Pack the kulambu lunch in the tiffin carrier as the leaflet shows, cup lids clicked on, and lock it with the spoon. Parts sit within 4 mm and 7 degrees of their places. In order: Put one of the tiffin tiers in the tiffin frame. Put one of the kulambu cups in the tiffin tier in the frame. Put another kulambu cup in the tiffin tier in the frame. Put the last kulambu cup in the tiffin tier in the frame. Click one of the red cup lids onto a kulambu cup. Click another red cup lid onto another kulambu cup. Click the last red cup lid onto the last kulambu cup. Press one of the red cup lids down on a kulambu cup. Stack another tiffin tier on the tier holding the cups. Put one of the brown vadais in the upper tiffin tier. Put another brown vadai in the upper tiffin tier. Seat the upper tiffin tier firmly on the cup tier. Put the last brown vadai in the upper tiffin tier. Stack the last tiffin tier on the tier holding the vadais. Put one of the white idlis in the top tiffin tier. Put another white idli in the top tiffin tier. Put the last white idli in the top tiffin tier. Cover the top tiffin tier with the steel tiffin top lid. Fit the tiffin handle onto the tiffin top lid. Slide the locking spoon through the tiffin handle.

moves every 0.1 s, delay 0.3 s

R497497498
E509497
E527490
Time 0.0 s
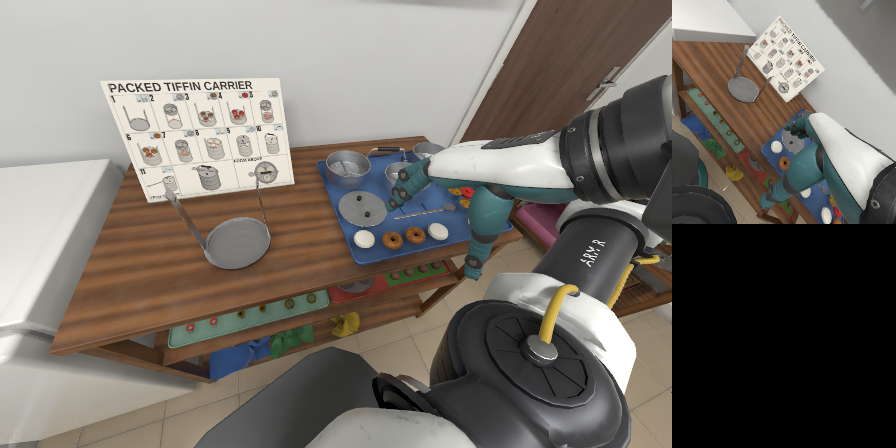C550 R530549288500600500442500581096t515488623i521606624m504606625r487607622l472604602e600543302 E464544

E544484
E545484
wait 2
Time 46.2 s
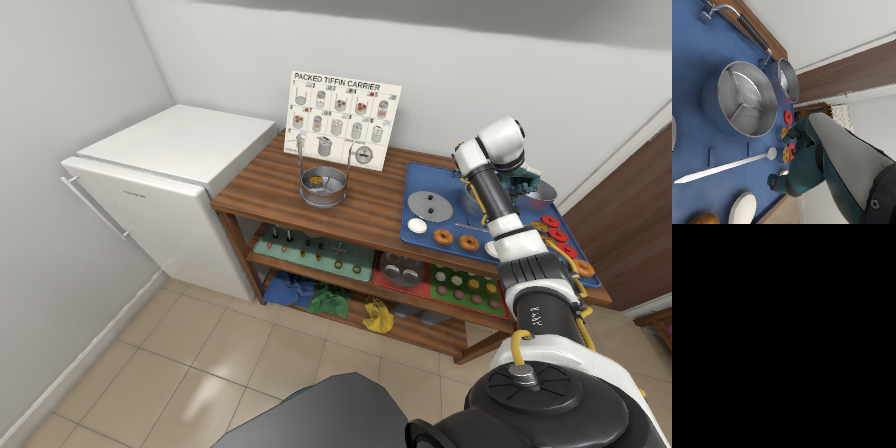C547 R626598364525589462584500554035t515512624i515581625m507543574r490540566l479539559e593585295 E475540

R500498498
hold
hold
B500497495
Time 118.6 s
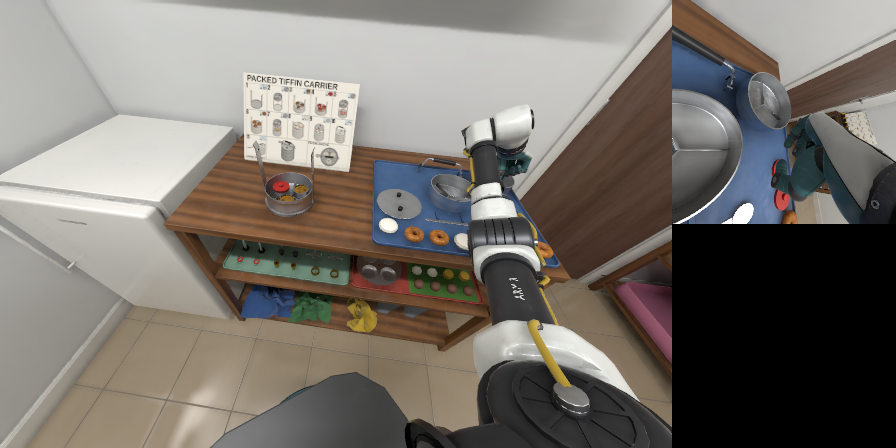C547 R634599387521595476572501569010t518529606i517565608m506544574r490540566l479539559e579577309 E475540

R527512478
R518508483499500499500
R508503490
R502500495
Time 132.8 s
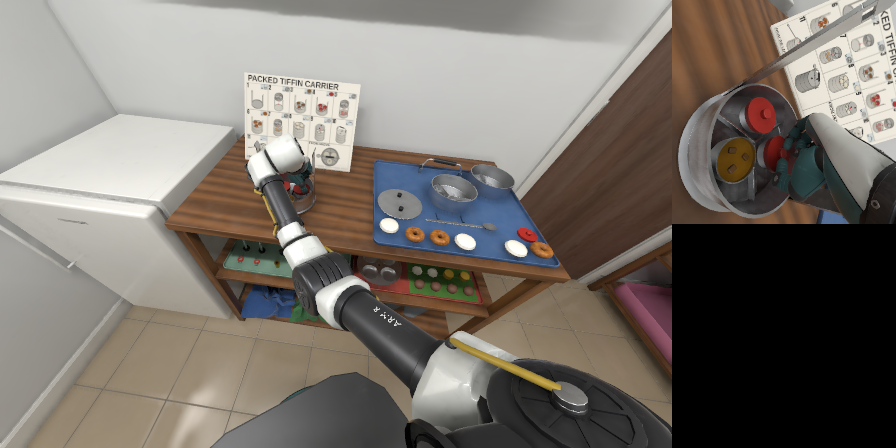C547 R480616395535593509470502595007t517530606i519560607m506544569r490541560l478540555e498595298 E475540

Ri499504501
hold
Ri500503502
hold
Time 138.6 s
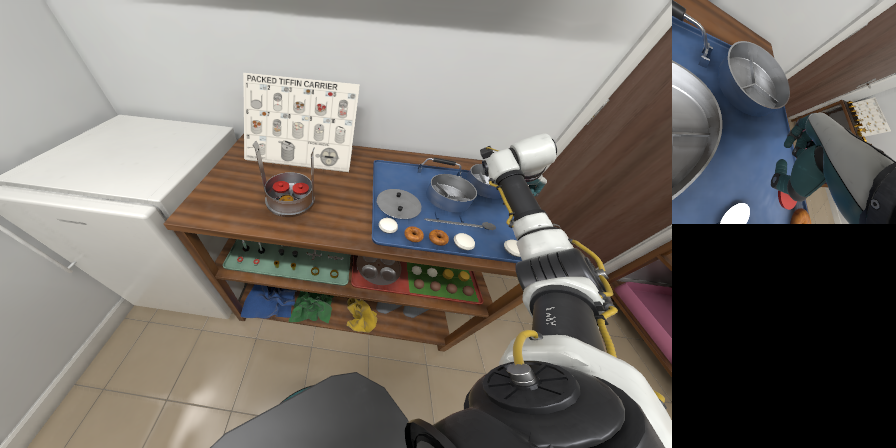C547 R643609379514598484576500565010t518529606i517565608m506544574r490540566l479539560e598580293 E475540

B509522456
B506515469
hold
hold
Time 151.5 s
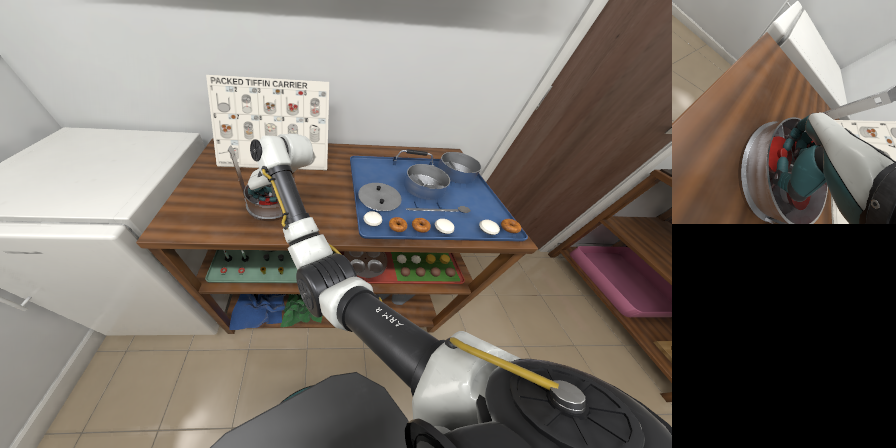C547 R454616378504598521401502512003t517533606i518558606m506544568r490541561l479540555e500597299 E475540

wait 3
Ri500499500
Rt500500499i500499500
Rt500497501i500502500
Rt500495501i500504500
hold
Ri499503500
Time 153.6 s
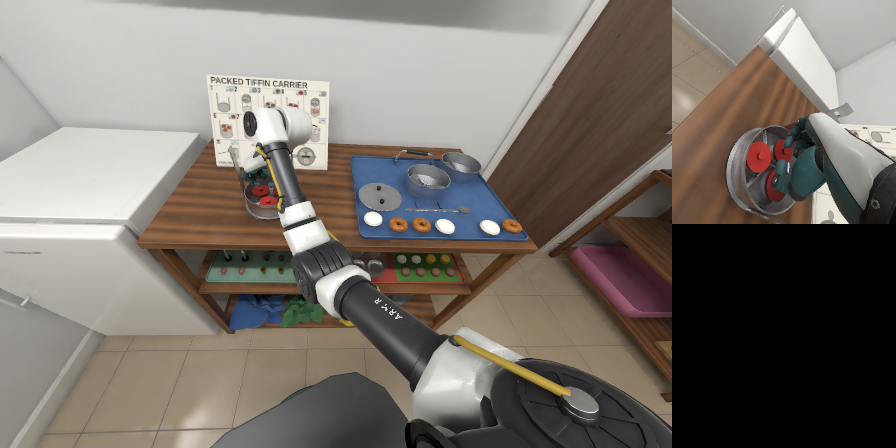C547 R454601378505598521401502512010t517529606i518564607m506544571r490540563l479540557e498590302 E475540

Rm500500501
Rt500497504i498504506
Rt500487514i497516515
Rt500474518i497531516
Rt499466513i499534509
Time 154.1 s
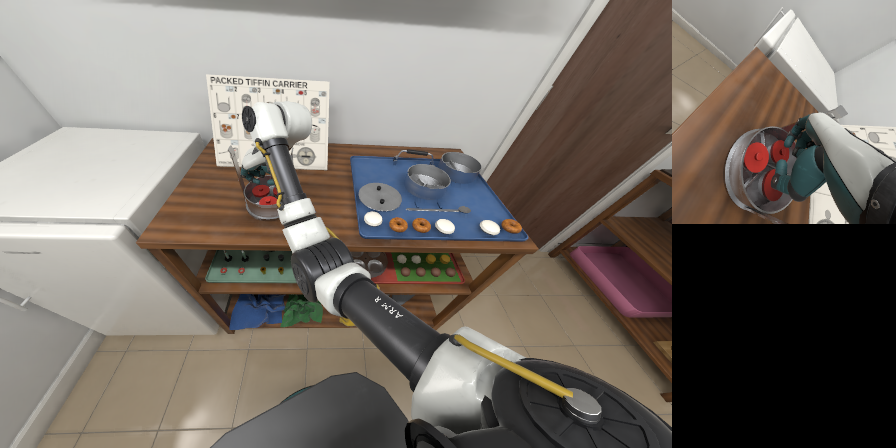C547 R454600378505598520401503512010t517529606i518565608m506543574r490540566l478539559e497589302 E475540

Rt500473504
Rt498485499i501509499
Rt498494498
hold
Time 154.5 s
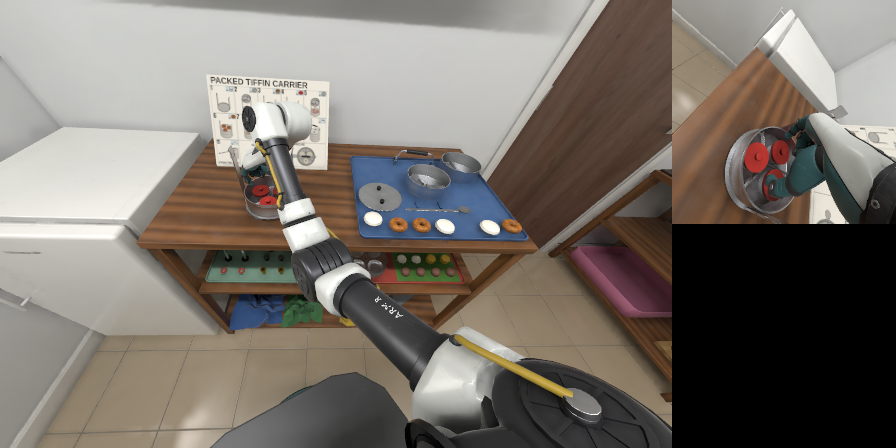C547 R454600378505598520401502512051t517504625i514596625m506544574r490540566l478539559e497589302 E475540

R500496499t499507501i500495502
R500486499500502501500t500515501i500489501
R501474499500505501500t500514501i500489501
R504460500500509501500i500488500
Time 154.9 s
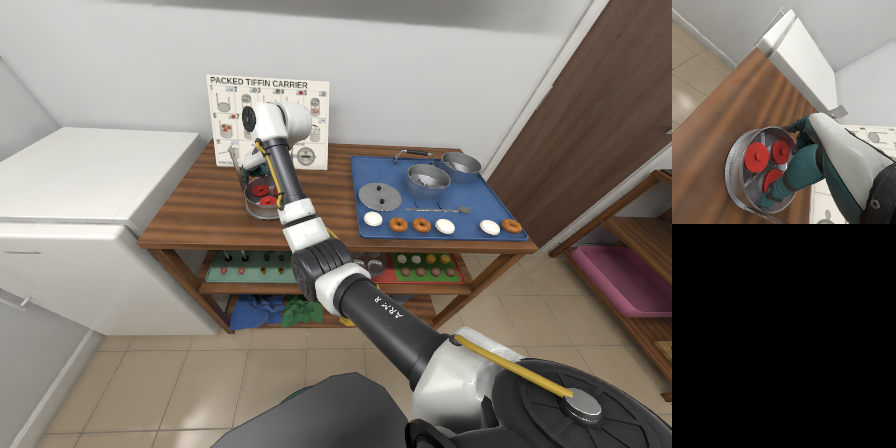C547 R454600378505598520401503512071t515488623i515605624m506544574r490540566l478539559e497589302 E475540

R509451502500512501500i500488500
R517447504500515501500t500502498i500488500
R525450506500517502500t500510500i500488500
R533456509499518502500t500512500i500488500
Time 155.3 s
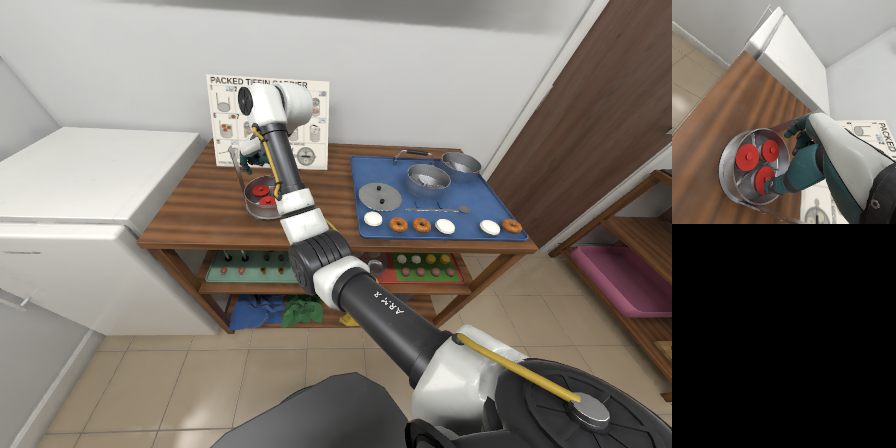C547 R456588378505598520402501521047t515504625i515590625m506544574r490540566l478539559e497585304 E475540

R539464511499518502500t500511500i500488500
R543472511500519502500t500509500i500488500
R543479511500519502500t500509500i500488500
R543485511499519502500t500509500i500495500
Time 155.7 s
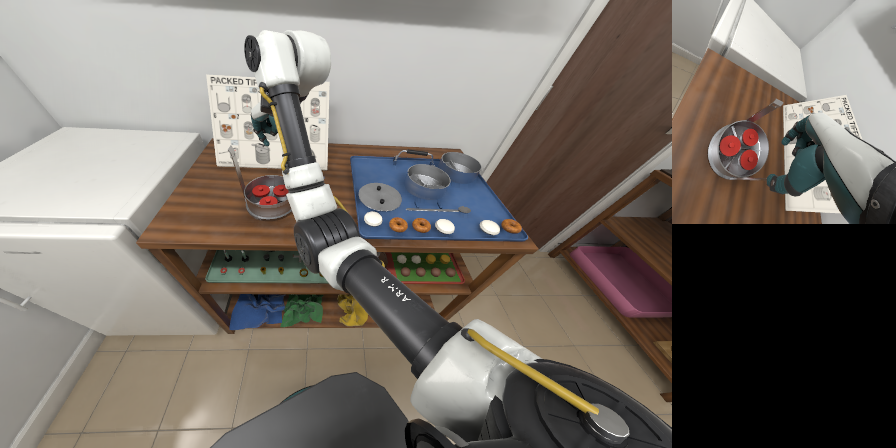C547 R467569382507598517411499545030t515513625i515575625m506544574r490540566l478539559e499577309 E475540

R543489512499519502500t500511500i500495500
R543493512500520502500t500503500
R543495512500520501500t501507498i502489497m500500499r500500499l501500499
R542498511500520501500t500505500i500499500m499500500r500500501l501500500
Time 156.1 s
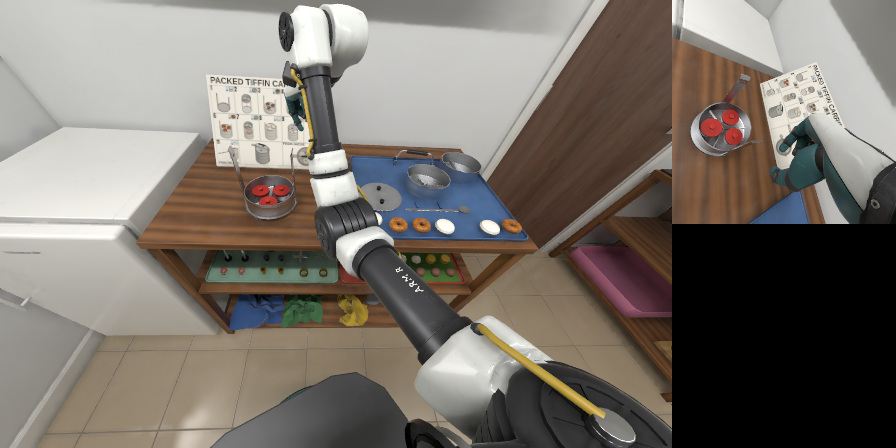C547 R486561387508599514426496568014t515524625i515563626m506544574r490540566l478539559e507574315 E475540

R541500511499519502500t500509498i501493498m500500499r500500499
R541502511499519502500t501516495i502487495m500500497r500500497l500500498
R541503511500519502500t499500501i499504501m500500501r500500501l500500501
R540504510500520502500r500500501l500500501
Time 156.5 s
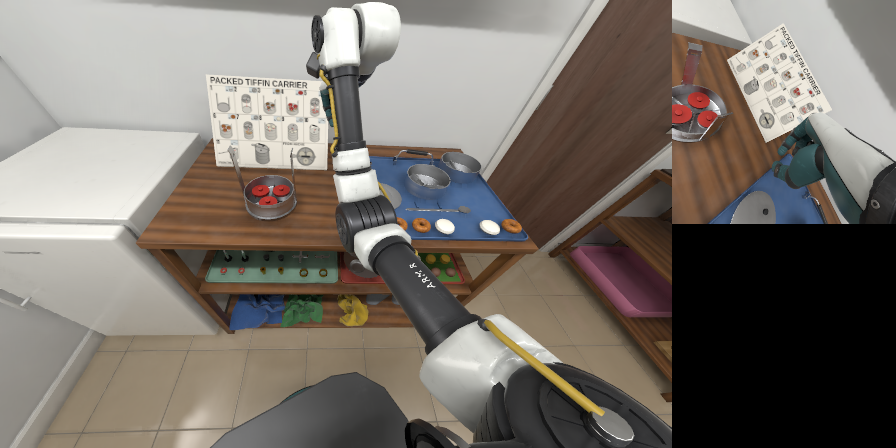C547 R504560392509599511449495586004t515532624i516557625m506544574r490540566l479539559e516574318 E475540

R540504510500520502500t499494502m500500502
R540506511500519501500
R541508511500519501500i500501500
R541509511499519502500
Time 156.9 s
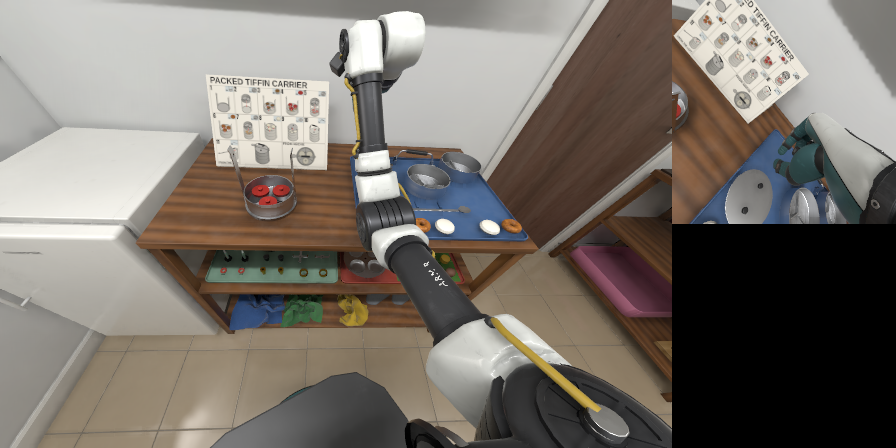C547 R519562396508599508472495596000t515535624i516557625m506544574r490540566l479539559e526576320 E475540

R541509511499520502500
R541510511500520502500
R542512511500519502500
R543515511500519502500
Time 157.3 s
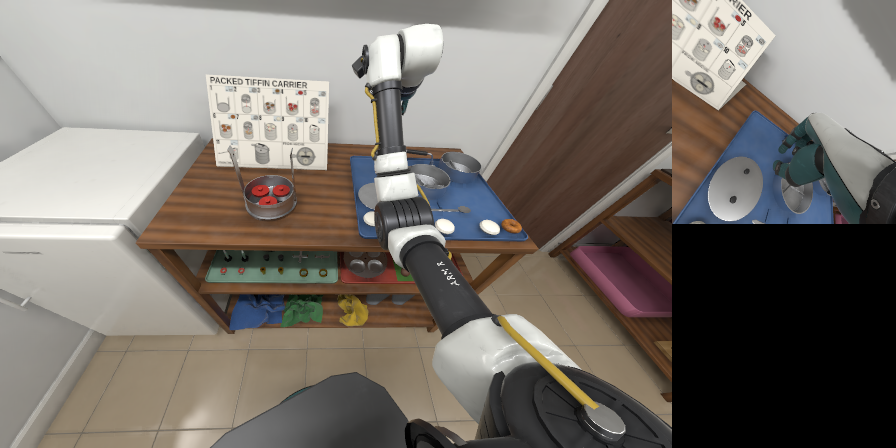C547 R539567402506600504503496600004t515533624i516560625m506544574r490540566l479539560e535576321 E475540

R544517512500519501500
R545520512500519501500
R546523512500519502500
R545527511500519502500
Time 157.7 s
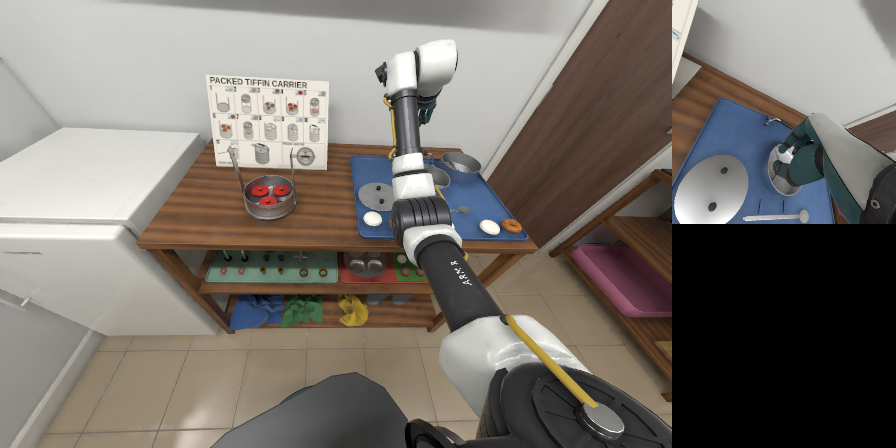C547 R555572406504600502528497596004t515533624i516560625m506544574r490540566l479539560e543576321 E475540

R542530511500517501500
R534534509500514501500
R526535506501512501500
R515530503501509500500
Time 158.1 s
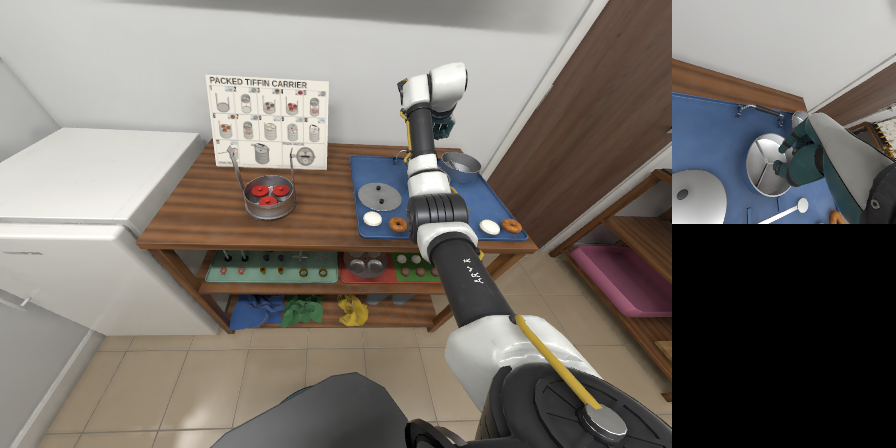C547 R576584412501600500556499583004t515533624i516560625m506544574r490540566l479539560e550573321 E475540

R507522500500506500500
R501512499
R499503498
hold
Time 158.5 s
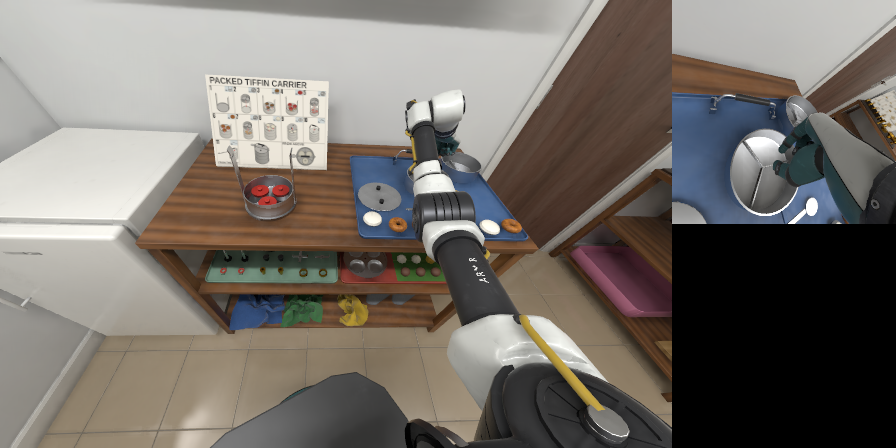C547 R586598415500600500569500573004t515533624i516560625m506544574r490540566l479539560e552572321 E475540

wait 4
R499498497
hold
hold
hold
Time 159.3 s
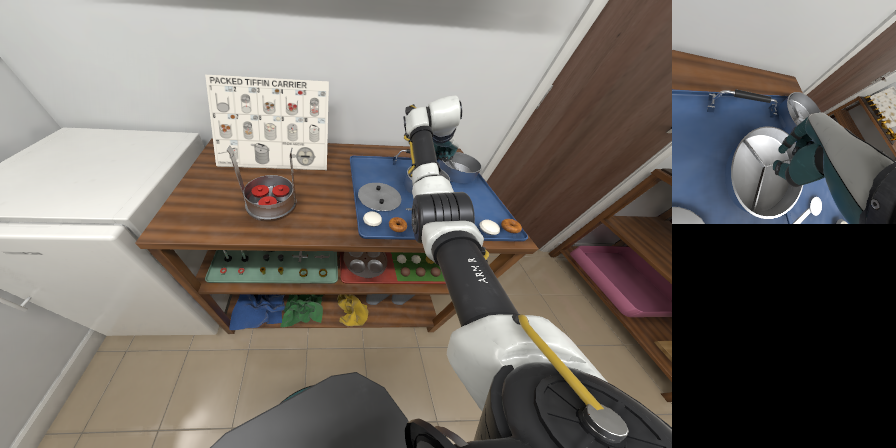C547 R586601415500600500570501572004t515533624i516560625m506544574r490540566l479539560e552572321 E475540

R493489497t500488500i499512500
R484479496t500476500i499524500
R472472494
R463470492
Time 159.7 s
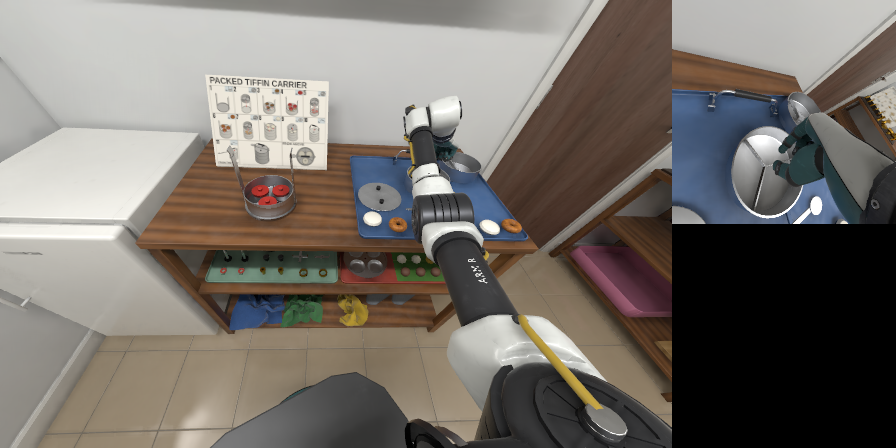C547 R586601415500600499570501572004t515533624i516561625m506544574r490540566l479539560e552572321 E475540

R456469490500498499500
R454469489500496499500
R452471488500493499500
R450472488500490498500
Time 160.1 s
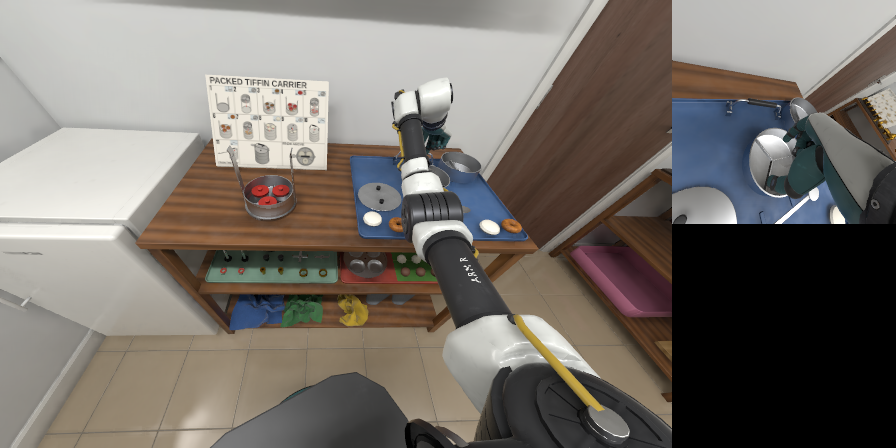C547 R573590413500600500569500572039t514510624i515584625m506544574r490540566l479539560e547572321 E475540

R450474488500488497500
R450475488500487497500
R449476488500486497500
R448478488500485497500
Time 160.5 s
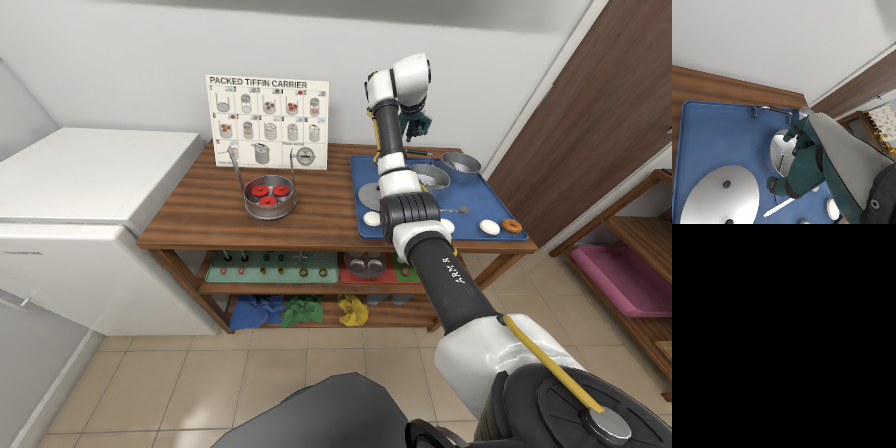C547 R553579409503600501561498580040t514509624i515584625m506544574r490540566l479539560e537574322 E475540

R448480488499484497500
R447481488499483497500
R447482488500483496500
R446484488500482496500
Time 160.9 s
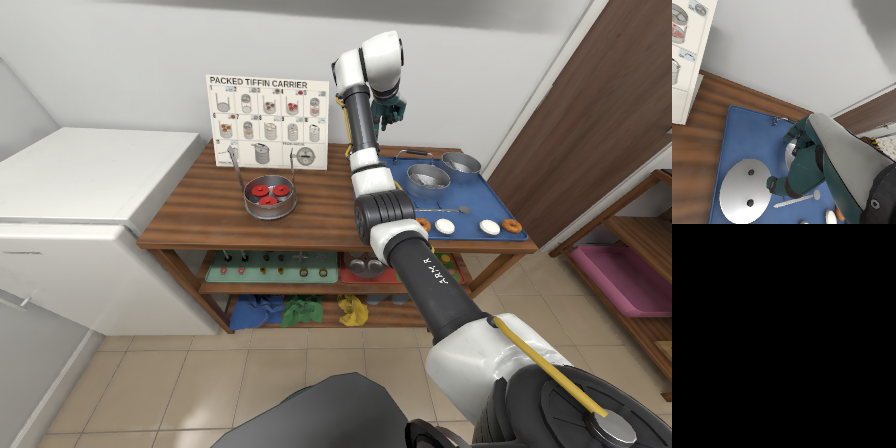C547 R532570405507600502543495590040t514509624i515584625m506544574r490540566l479539560e525573320 E475540

R445486487500482496500
R446489488500482496500
R446492488500482495500
R445494487500482495500
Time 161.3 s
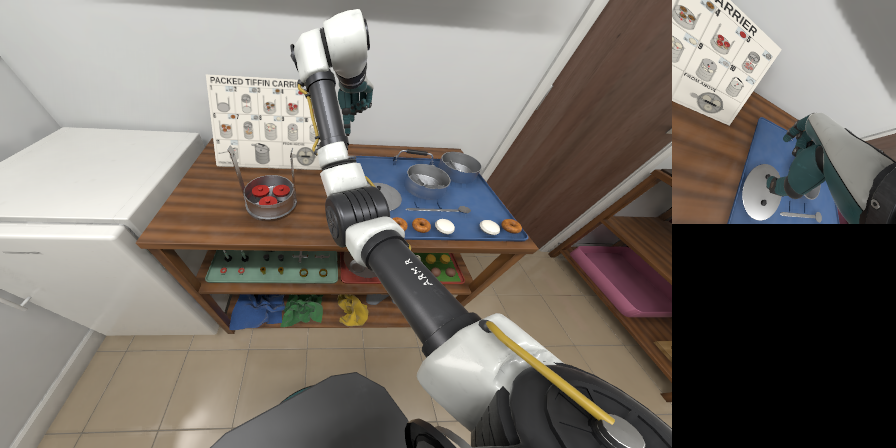C547 R510563401512599504518494598040t514509624i515584625m506544574r490540566l479539560e511569318 E475540

R444499487499482496500
R445503488500482496500
R447512488500482496500
R450520488500483496500
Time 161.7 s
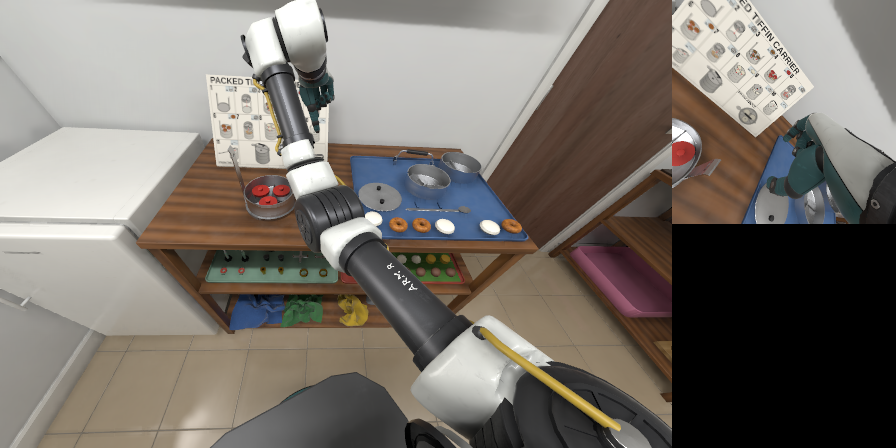C547 R487561397518598507491494599040t514509624i515584625m506544574r490540566l479539560e499566313 E475540

R458530489500484496500
R466539490500485496500
R479547492500486497500
R490551494500487497500
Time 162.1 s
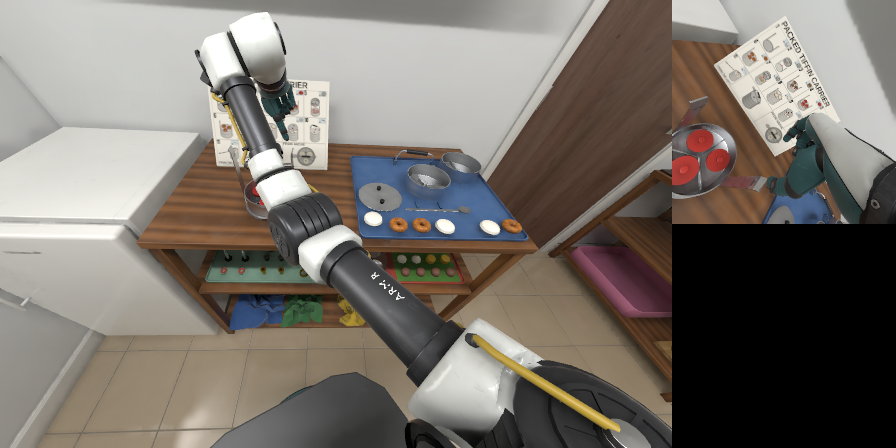C547 R466567393522597512466496594040t514509624i515584625m506544574r490540566l479539560e490566307 E475540

R500550496500489497500
R507543497501491498500
R509534498500494499500
R508524498500496499500
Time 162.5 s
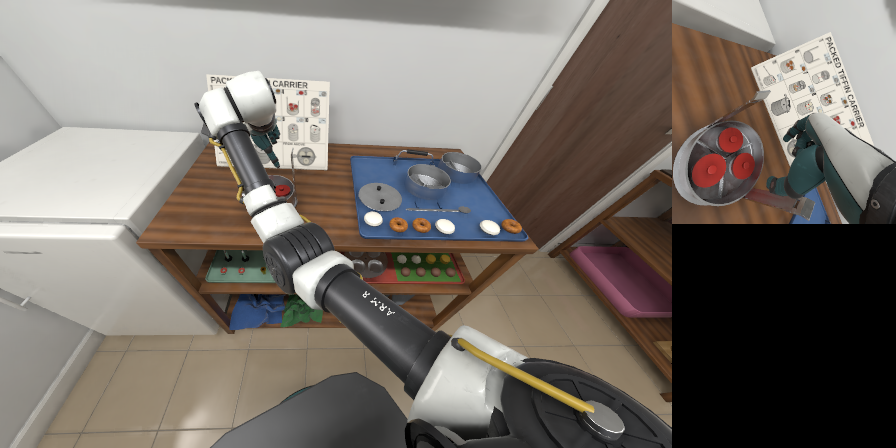C547 R458588390525596516448499585040t514509624i515584625m506544574r490540566l479539560e488578301 E475540

R504511499
hold
hold
R500498499
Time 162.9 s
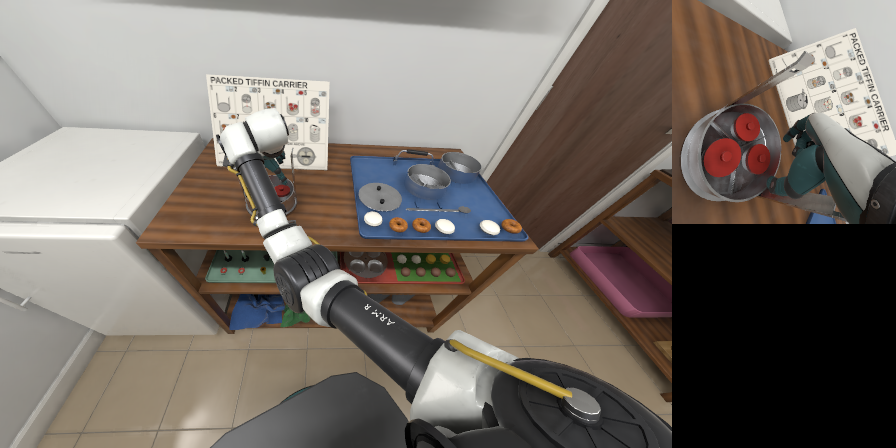C547 R461601390525595519441500581040t514509624i515584625m506544574r490540566l479539560e491588297 E475540

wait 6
R500498499
hold
hold
R499507499
R499516499
R500521499
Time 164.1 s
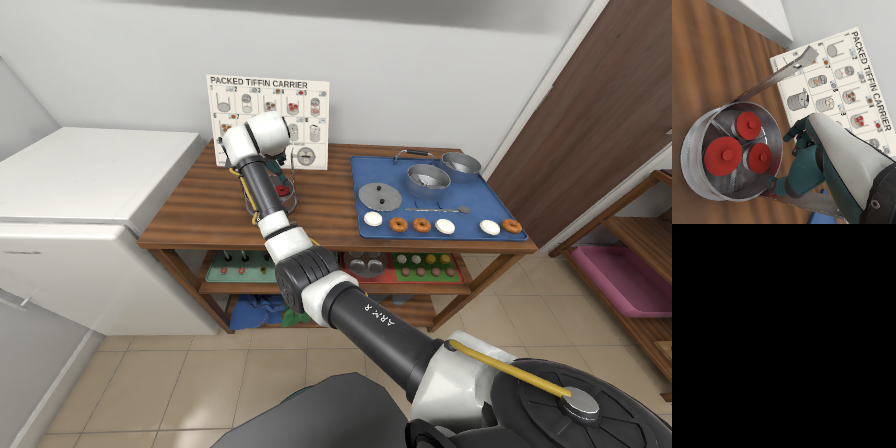C547 R462602390525595518441500581040t514509624i515584625m506544574r490540566l479539560e491589297 E475540

R500518499
R500515499
R500512498
R500509499
